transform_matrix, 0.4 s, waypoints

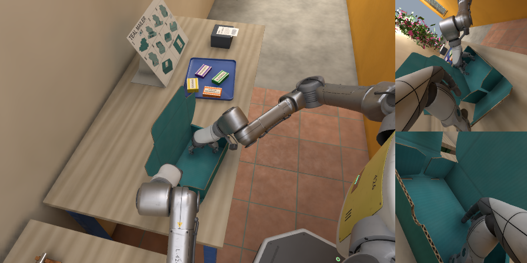R 618 -99 17, 6 -9 -99, 85 52 1, 49, tips 11 6 133, 16 96 135, 7 47 80, -11 44 71. L 598 156 158, 33 0 -94, -13 99 -5, 18, tips 16 -27 122, 17 -75 123, 7 -47 77, -11 -44 68. Base. Camera 283 445 957, 34 -52 -78, -86 -52 -3
right matrix: -0.518 0.853 0.063 0.618 0.849 0.522 -0.087 -0.099 -0.107 0.008 -0.994 0.017; gripper: 0.049; thumb: 0.011 0.006 0.133; index: 0.016 0.096 0.135; middle: 0.007 0.047 0.080; ring: -0.011 0.044 0.071
left matrix: -0.933 -0.132 0.334 0.598 -0.140 0.990 0.001 0.156 -0.330 -0.046 -0.943 0.158; gripper: 0.018; thumb: 0.016 -0.027 0.122; index: 0.017 -0.075 0.123; middle: 0.007 -0.047 0.077; ring: -0.011 -0.044 0.068
base: 0.000 0.000 0.000

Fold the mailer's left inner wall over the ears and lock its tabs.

right matrix: -0.516 0.855 0.054 0.617 0.850 0.519 -0.090 -0.103 -0.105 -0.001 -0.994 0.000; gripper: 0.051; thumb: 0.011 0.007 0.135; index: 0.018 0.101 0.135; ring: -0.011 0.043 0.072
left matrix: -0.910 -0.354 0.217 0.567 -0.369 0.929 -0.031 0.192 -0.191 -0.108 -0.976 0.155; gripper: 0.028; thumb: 0.015 -0.020 0.122; index: 0.017 -0.082 0.123; middle: 0.007 -0.047 0.080; ring: -0.011 -0.044 0.070
